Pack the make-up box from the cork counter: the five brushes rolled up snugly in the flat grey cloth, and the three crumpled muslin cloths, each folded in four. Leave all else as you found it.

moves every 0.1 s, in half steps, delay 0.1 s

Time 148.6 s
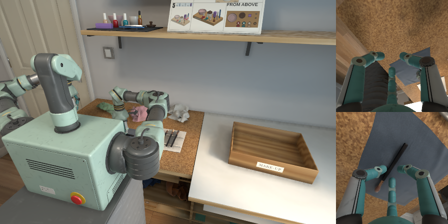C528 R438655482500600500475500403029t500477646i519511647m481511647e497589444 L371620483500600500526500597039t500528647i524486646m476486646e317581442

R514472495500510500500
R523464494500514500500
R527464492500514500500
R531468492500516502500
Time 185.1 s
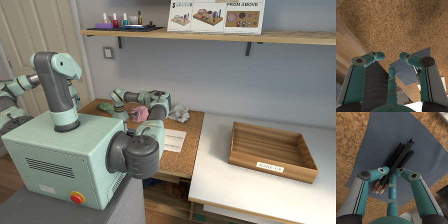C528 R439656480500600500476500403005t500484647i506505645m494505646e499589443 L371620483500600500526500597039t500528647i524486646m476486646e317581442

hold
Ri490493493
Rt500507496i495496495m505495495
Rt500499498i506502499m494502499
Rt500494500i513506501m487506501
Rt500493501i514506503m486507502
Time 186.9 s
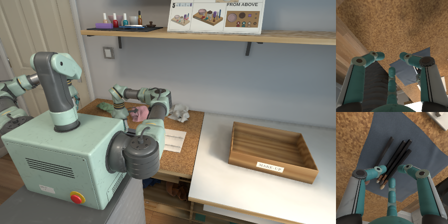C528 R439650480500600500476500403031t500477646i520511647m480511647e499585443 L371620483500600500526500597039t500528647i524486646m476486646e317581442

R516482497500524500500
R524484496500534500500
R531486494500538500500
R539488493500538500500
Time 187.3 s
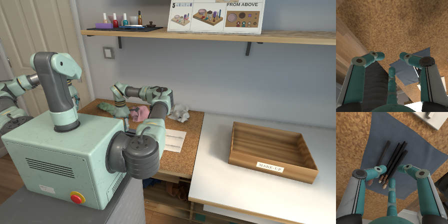C528 R441648480500600500465500406031t500477646i520511647m480511647e502584443 L371620483500600500526500597039t500528647i524486646m476486646e317581442

R545488491500538500500
R551488490500536500500e543508491
R555490490500536500500
R557490490500538500500
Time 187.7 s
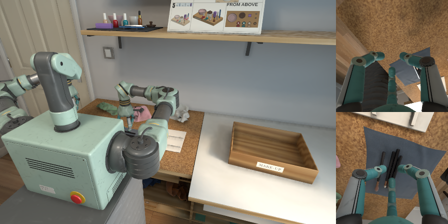C528 R449646479500600500444500417031t500477646i520511647m480511647e509584441 L371620483500600500526500597039t500528647i524486646m476486646e317581442

R557490490500538500500
R557492490500538500500
R557494490500536500500
R553494490500536500500
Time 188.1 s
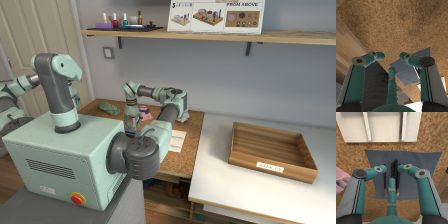C528 R458645478500600500427500432031t500477646i520511647m480511647e518585439 L371620483500600500526500597039t500528647i524486646m476486646e317581442

R551496492500538500500
R549498492500538500500
R549498492500536500500
R549500492500534500500
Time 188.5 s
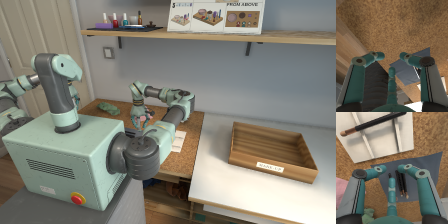C528 R467644477500600500413500450031t500477646i520511647m480511647e525586436 L371620483500600500526500597039t500528647i524486646m476486646e317581442

R551500494500534500500
R553502494500534500500
R553502492500536500500
R551504492500536500500
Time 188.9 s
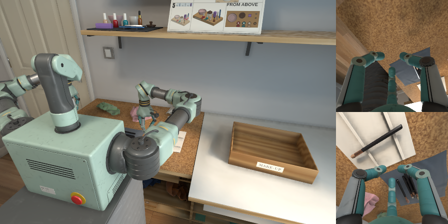C528 R476645476500600500405500469031t500477646i520511647m480511647e532587433 L371620483500600500526500597039t500528647i524486646m476486646e317581442

R549506492500536500500
R547506493500534500500
R545508493500534500500
R539508493500534500500
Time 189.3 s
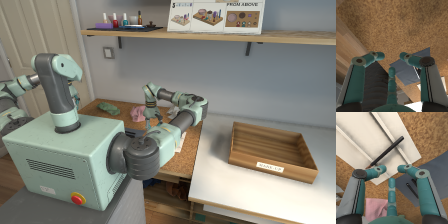C528 R484646475500600500400500490031t500477646i520511647m480511647e538589429 L371620483500600500526500597039t500528647i524486646m476486646e317581442

R535508495500536500500
R526508496500536500500
R520508496500534500500
R512510495500522500500
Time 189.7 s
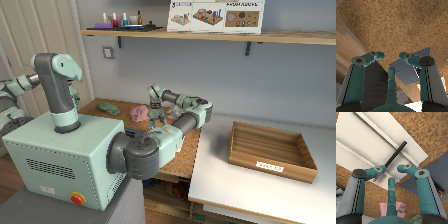C528 R491648474500600500401500515031t500477646i520511647m480511647e543592426 L371620483500600500526500597039t500528647i524486646m476486646e317581442

R508512495
R504516496
R504518496
R504520496500500500500
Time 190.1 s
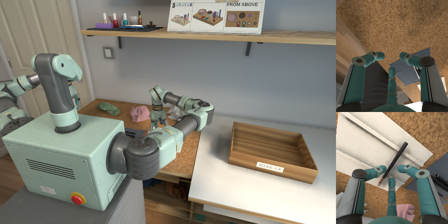C528 R492651474500600500402500522031t500477646i520511647m480511647e544594425 L371620483500600500526500597039t500528647i524486646m476486646e317581442

R504522496
R504524496
R502524498
hold
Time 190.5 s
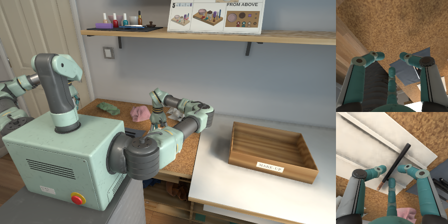C528 R493654474500600500402500522031t500477646i520511647m480511647e544596425 L371620483500600500526500597039t500528647i524486646m476486646e317581442

R500506498
hold
hold
hold
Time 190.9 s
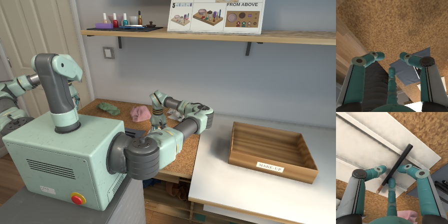C528 R493657474500600500402500522031t500477646i520511647m480511647e544597425 L371620483500600500526500597039t500528647i524486646m476486646e317581442

Rt500504500i496498500m504498500
Rm505498500
Rt500504500i495498500m505497500
Rt500504500i495497500m505497500
Rt500504500i495497500m505497500
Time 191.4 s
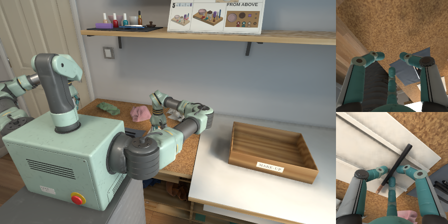C528 R493657474500600500402500522022t500481646i517510647m484510647e544597425 L371620483500600500526500597039t500528647i524486646m476486646e317581442

Rt500504501i495497500m505497500
Rt500499500i495497499m505497499
Ri495497499m500499499
Ri495496499
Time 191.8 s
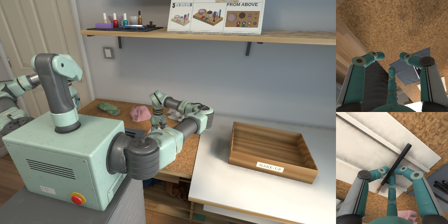C528 R493657474500600500402500522013t500482647i511507647m489507647e544597425 L371620483500600500526500597039t500528647i524486646m476486646e317581442

Ri498498500
Rt500506498i497497498m506497498
Rt500510496i492495495m512494495
Rt500513494i489493491m514492492
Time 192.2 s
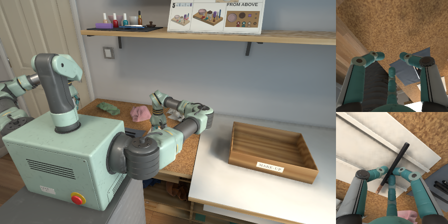C528 R493657474500600500402500522011t500482647i508505647m489506646e544597425 L371620483500600500526500597039t500528647i524486646m476486646e317581442

Rt500511495i489492492
Rt500511495
Rm509493494
Ri490493494
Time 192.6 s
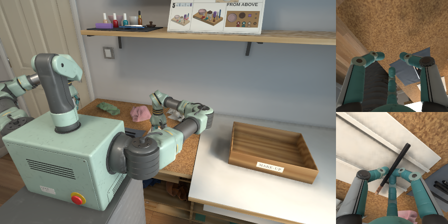C528 R493657474500600500402500522005t500484646i506505645m494505644e544597425 L371620483500600500526500597039t500528647i524486646m476486646e317581442

hold
R502496498
R500486498
R500474498
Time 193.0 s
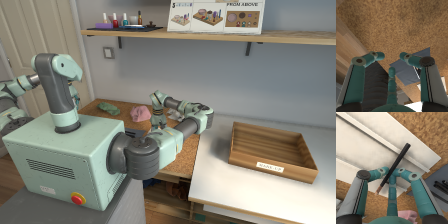C528 R493656474500600500402500522005t500484646i506505645m494505644e544597425 L371620483500600500526500597039t500528647i524486646m476486646e317581442

R498466498
R498466498
R496470498
R496476500500498500500
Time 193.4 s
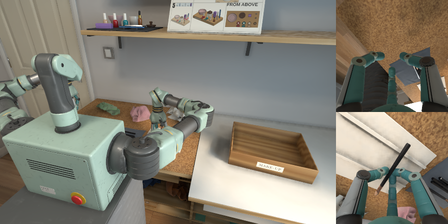C528 R492652474500600500402500522005t500484646i506505645m494505644e544594425 L371620483500600500526500597039t500528647i524486646m476486646e317581442

R492480499500488500500
R488484501500476500500
R480486501500466500500
R474488504500462500500
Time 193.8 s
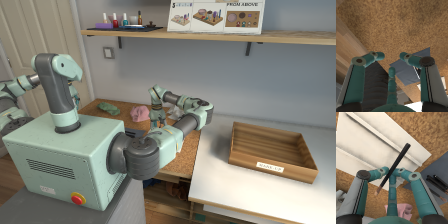C528 R491649474500600500401500516005t500484646i506505645m494505644e543592426 L371620483500600500526500597039t500528647i524486646m476486646e317581442

R465488505500462500500
R460488505500462500500
R454490505500462500500
R451490506500462500500
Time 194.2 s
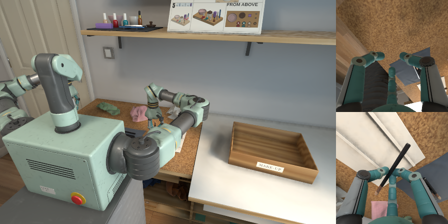C528 R485647476500600500400500493005t500484646i506505645m494505644e538589429 L371620483500600500526500597039t500528647i524486646m476486646e317581442

R449490508502464500500
R447490508502464500500i491492494m508492495
R445492506500462500500
R447494506500462500500
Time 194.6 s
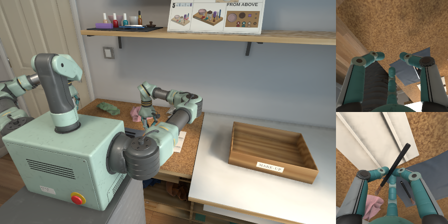C528 R476646477500600500404500471005t500484646i506505645m494505644e531587433 L371620483500600500526500597039t500528647i524486646m476486646e317581442

R449496506500462500500
R451496506502464502500
R453496507500464502500
R455498507500466500500
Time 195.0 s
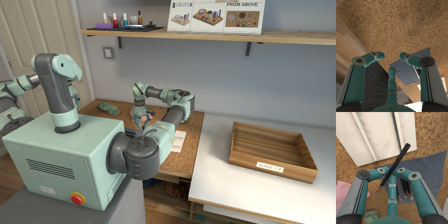C528 R467645479500600500414500450005t500484646i506505645m494505645e524585437 L371620483500600500526500597039t500528647i524486646m476486646e317581442

R453500507500466500500
R451502506502466500500
R449504506502466500500
R449504506502466500500
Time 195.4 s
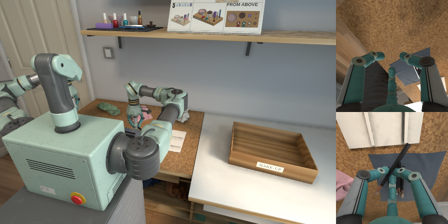C528 R457646481500600500428500431005t500484646i506505645m494505645e514584440 L371620483500600500526500597039t500528647i524486646m476486646e317581442

R449506506500466500500
R451506506500466500500
R455508507500468500500
R457508507500468502500
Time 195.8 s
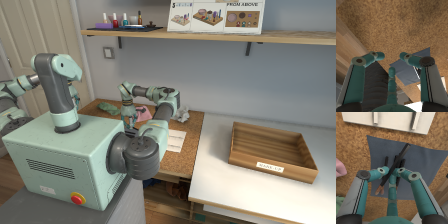C528 R449647482500600500444500417005t500484646i506505645m494505645e505584442 L371620483500600500526500597039t500528647i524486646m476486646e317581442

R464510505500468502500
R468510504502466502500
R476510502502466500500
R482510501502468500500
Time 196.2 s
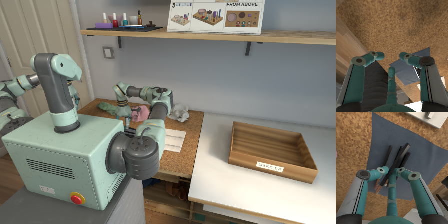C528 R442649484500600500461500408005t500484646i506505645m494505645e499585443 L371620483500600500526500597039t500528647i524486646m476486646e317581442

R490510499500478500500
R494510498
R496510498
R498512498
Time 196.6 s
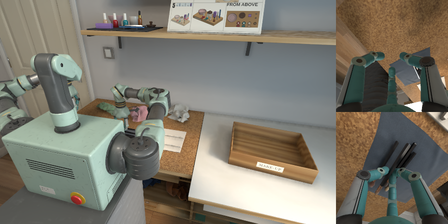C528 R440651484500600500473500404005t500484646i506505645m494505645e498586443 L371620483500600500526500597039t500528647i524486646m476486646e317581442

R498514498
R498514498
R498516498
R500516496
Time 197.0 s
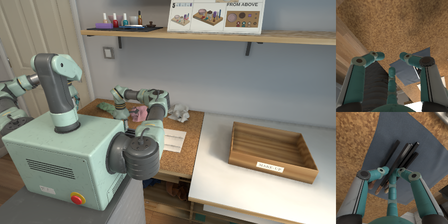C528 R439654484500600500473500404005t500484646i506505645m494505645e497588444 L371620483500600500526500597039t500528647i524486646m476486646e317581442

hold
hold
R502498498t500512494i492492494m508492494
hold
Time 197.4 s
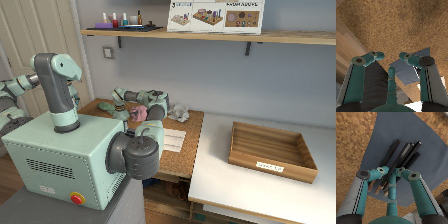C528 R439657484500600500473500404005t500484646i506505645m494505645e497589444 L371620483500600500526500597039t500528647i524486646m476486646e317581442

hold
Rt500506497i496496497m504496497
Rt500500501i499500500m500500501
Rt500499500i501501500m499501500
Rt500498500i502501500m498501500
Rt500497499i503501499m497501499
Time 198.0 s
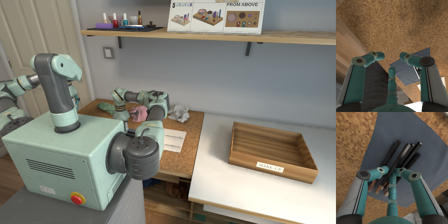C528 R439657484500600500473500404008t500482647i507506646m493506646e497589444 L371620483500600500526500597039t500528647i524486646m476486646e317581442

Rt500492499i511505500m489505500
Rt500490500i513507501m487507501
Rt500494500i511506501m489506501
Rt500497501m493503501
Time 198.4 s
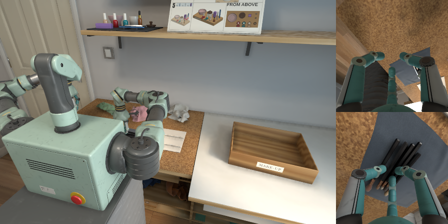C528 R439656484500600500473500404030t500473646i518511646m483511645e497589444 L371620483500600500526500597039t500528647i524486646m476486646e317581442

hold
Rt500499501
Ri501500500
hold
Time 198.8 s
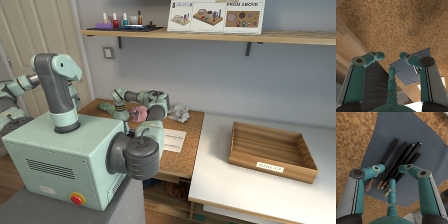C528 R439656484500600500473500404036t500472647i522513646m478513646e497589444 L371620483500600500526500597039t500528647i524486646m476486646e317581442

Rt500499500
hold
hold
R502486498t500499500 L514504503t500499500i499501500m501501500
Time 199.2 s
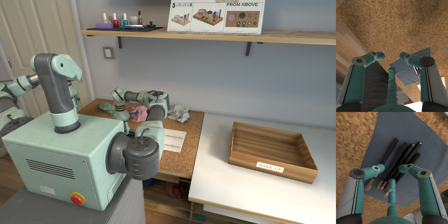C528 R439656484500600500473500404037t500472647i522513646m478513646e497589444 L371620483500600500526500597039t500528647i524486646m476486646e317581442

R504474498 L527510508t500494498i493504498m507504498
R506464498 L537516513t500497499i497501499m503502499
R508464499t500502500 L539518513t500493498i492504497m508504497
R508468499t500503500 L539518513t500502501i502498501m497498501
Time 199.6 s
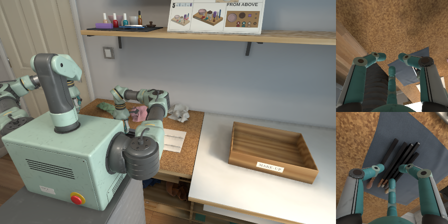C528 R439653484500600500473500404037t500471647i522513646m478513646e497587443 L374622485500600500526500597031t500524645i520489645m480489645e320582445

R510472499 L539518513i503498502
R512476499 L539518513
R518480501500498500500 L539518513
R524482502e512500499 L539518513
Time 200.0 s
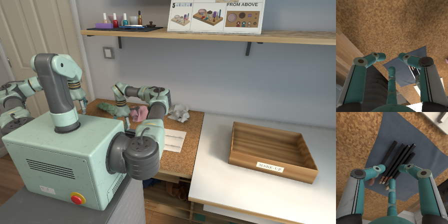C528 R441648485500600500473500404036t500474647i522513646m478513646e499583443 L382626488500600500526500597035t500526646i522487647m478487646e326584450

R530484502 L539518513
R538486503 L539518513
R544486505 L539520513
R550488506500498500500 L537518513
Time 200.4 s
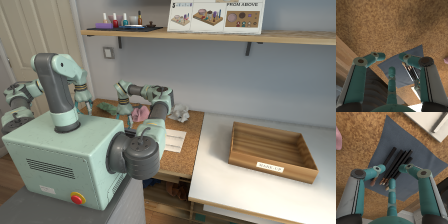C528 R446646486500600500474500404035t500474647i522513646m478513646e504583442 L388630491500600500526500597036t500526646i522487647m478487646e331586454

R554490506 L537518513
R558492506 L537518513
R558494506 L537518513
R544496503 L525510508
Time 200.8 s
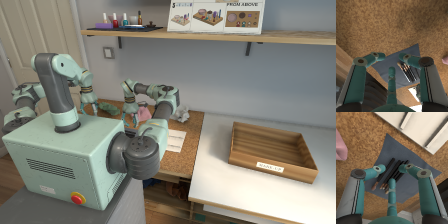C528 R454645487500600500475500403035t500474647i522513646m478513646e509582441 L394634493500600500526500597036t500526646i522487647m478487646e335587457

L514504503
hold
hold
hold
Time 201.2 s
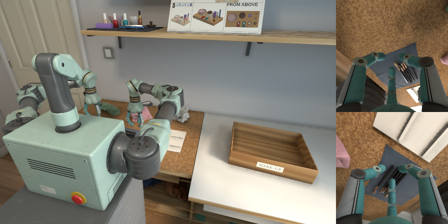C528 R460645488500600500475500403036t500474647i522513646m478513646e512581440 L397635495500600500526500597036t500526646i522487647m478487646e337588459

R502496498 L502496496
R506496498 L506496496 B500502500
R510496497 L510496497 B499503500
R512498497 L512498499 B498505500
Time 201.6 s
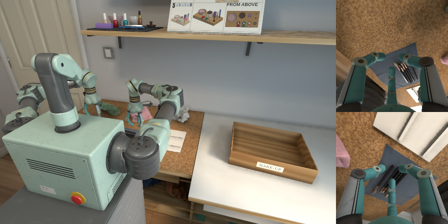C528 R460644488500600500475500403036t500474647i522513646m478513646e512581440 L397635494500600500526500597036t500526646i522487647m478487646e337588459

R516498497 L516498497 B498507500
R520498496 L520496496 B498509500
R524498498 L524496498 B498510500
R528498498 L528498498 B497512500
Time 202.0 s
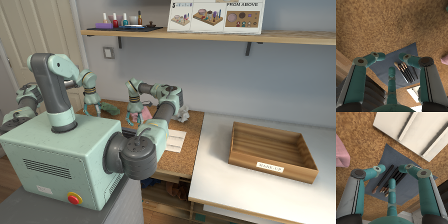C528 R459644488500600500475500403036t500474647i522513646m478513646e511581440 L397635494500600500526499597036t500526646i522487647m478487646e336588460

R532496496 L532496498 B497513500
R532496496 L534498497 B497514500
R536496497 L534496497 B496514500
R538498497 L538498497 B496515500
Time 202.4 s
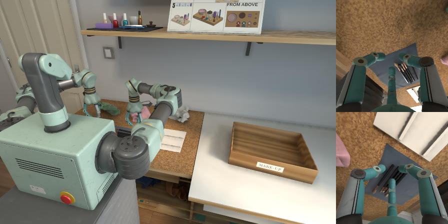C528 R459644488500600500475500403036t500474647i522513646m478513646e509581438 L396635495500600500526500597036t500526646i522487647m478487646e335588463

R540498497 L538496497 B496516500
R538496497 L540496497 B496517500
R538498497 L540498497 B496517500
R540496497 L540498497 B496516500
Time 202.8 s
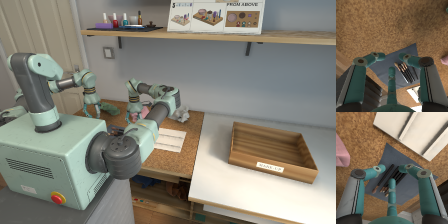C528 R459645488500600500475500403036t500474647i522513646m478513646e508581437 L396635495500600500526500597036t500526646i522487647m478487646e333588465

R540498497 L540498497 B496516500
R540498497 L540496497 B496515500
R536498497 L538496497 B497515500
R534496497 L534496497 B497514500
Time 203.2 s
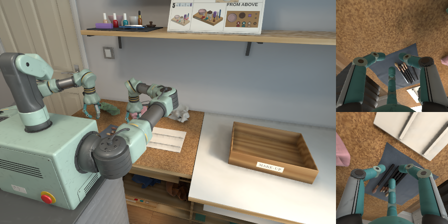C528 R459644488500600500474500403036t500474647i522513646m478513646e505580435 L396635495500600500526500597036t500526646i522487647m478487646e332588467

R532498496 L532498496 B497513499
R530498496 L528498496 B497512500
R528498496 L526496496 B497510500
R522496498 L522496498 B498509500
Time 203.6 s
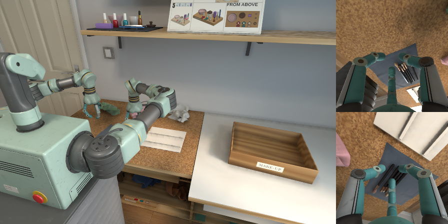C528 R459644488500600500474500403036t500474647i522513646m478513646e503580433 L396635495500600500526500597036t500526646i522487647m478487646e332588469

R518496497 L520496497 B498507500
R516498497 L516498497 B499506500
R510498497 L510498497 B499504500
R506498496 L506498496
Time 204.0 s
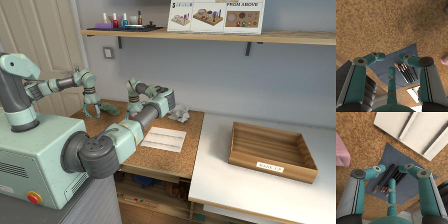C528 R459644488500600500474500403036t500474647i522513646m478513646e502580432 L396635495500600500526500597036t500526646i522487647m478487646e332588469

hold
hold
hold
R500496498 L500496498
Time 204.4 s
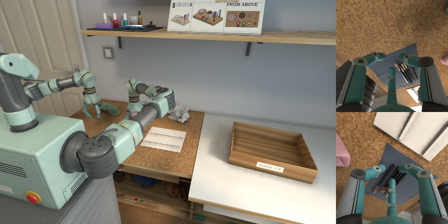C528 R459644488500600500474500403036t500474647i522513646m478513646e502580432 L397635495500600500526500597036t500526646i522487647m478487646e332588469

Re496506502 Le504504500
Re494508502 Le506506500
hold
Re494512502 Le506510500
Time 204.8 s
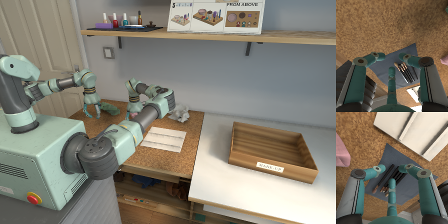C528 R459644488500600500474500403036t500474647i522513646m478513646e502580432 L397635495500600500526499597036t500526646i522487647m478487646e332589469

Re494514502 L500492498e508508501
Re492518499 Le508514501
R500496496e492520499 Le508514499
Re490520499 Le508516499
